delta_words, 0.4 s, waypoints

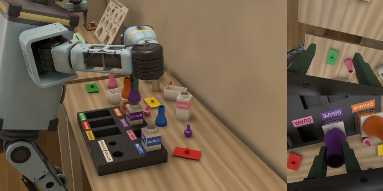R -41 628 1400, 1 100 -1, -31 1 95, 28. L -347 537 1981, 0 100 0, 95 0 32, 71. Base. Camera 829, 0 43 90, 100 1 0

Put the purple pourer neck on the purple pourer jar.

R left 2 down 9 close 5 L right 0 B500500500
